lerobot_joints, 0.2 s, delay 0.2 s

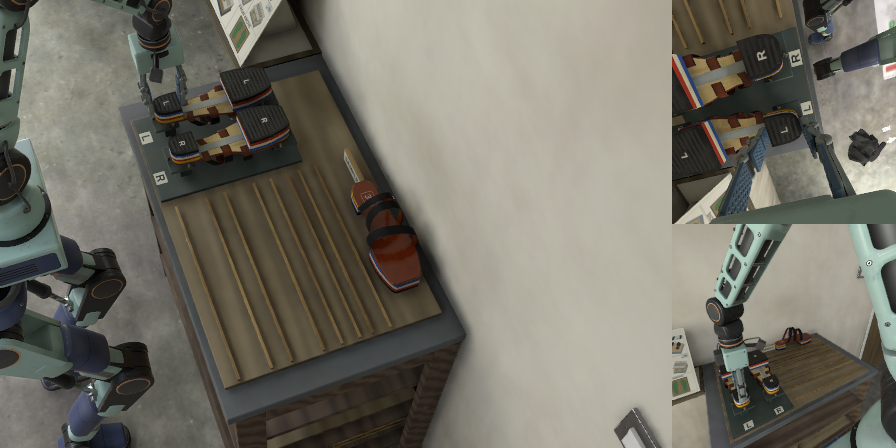R joints -32 20 -2 119 2 40 -61, 385 213 134, 0 1 -100, -100 0 0, 54. Torso joints 335. Base. Camera 191 -1049 1612, 24 48 -84, 93 -37 5
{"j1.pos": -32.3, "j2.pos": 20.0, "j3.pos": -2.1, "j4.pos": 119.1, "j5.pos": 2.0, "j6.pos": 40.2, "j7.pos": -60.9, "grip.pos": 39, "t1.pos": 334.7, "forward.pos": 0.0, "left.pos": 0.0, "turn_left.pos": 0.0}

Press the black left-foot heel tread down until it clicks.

{"j1.pos": -32.4, "j2.pos": 19.7, "j3.pos": -2.1, "j4.pos": 119.2, "j5.pos": 1.9, "j6.pos": 40.4, "j7.pos": -60.8, "grip.pos": 32, "t1.pos": 334.9, "forward.pos": 0.0, "left.pos": 0.0, "turn_left.pos": 0.0}
